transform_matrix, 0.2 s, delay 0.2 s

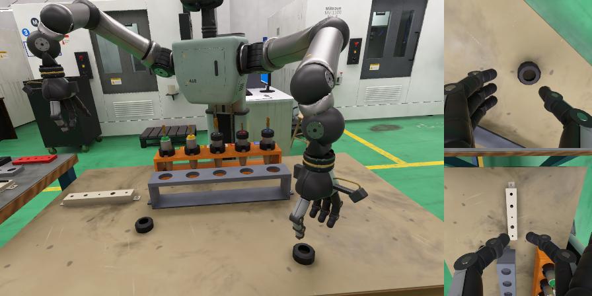R 598 -258 267, 0 1 -100, -87 -49 -1, 23, tips 0 -21 145, 23 103 129, 0 20 147, -23 103 129. L 598 478 83, -2 0 -100, 85 -53 -1, 62, tips 0 40 145, 23 -39 146, 0 -39 146, -23 -39 146. Base. Camera 1077 474 450, -85 -37 -36, -38 92 -5
right matrix: 0.493 -0.870 0.002 0.598 -0.870 -0.493 0.012 -0.258 -0.009 -0.007 -1.000 0.267; gripper: 0.023; thumb: 0.000 -0.021 0.145; index: 0.023 0.103 0.129; middle: 0.000 0.020 0.147; ring: -0.023 0.103 0.129
left matrix: 0.526 0.850 -0.017 0.598 0.850 -0.526 -0.001 0.478 -0.009 -0.014 -1.000 0.083; gripper: 0.062; thumb: 0.000 0.040 0.145; index: 0.023 -0.039 0.146; middle: 0.000 -0.039 0.146; ring: -0.023 -0.039 0.146
base: 0.000 0.000 0.000

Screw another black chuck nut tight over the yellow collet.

right matrix: 0.493 -0.870 0.003 0.596 -0.870 -0.493 0.009 -0.256 -0.007 -0.007 -1.000 0.269; thumb: 0.000 -0.022 0.145; index: 0.023 0.102 0.129
left matrix: 0.526 0.851 -0.014 0.596 0.851 -0.526 -0.003 0.480 -0.010 -0.010 -1.000 0.084; thumb: 0.000 0.041 0.145; middle: 0.000 -0.040 0.147
base: 0.005 -0.001 -0.026
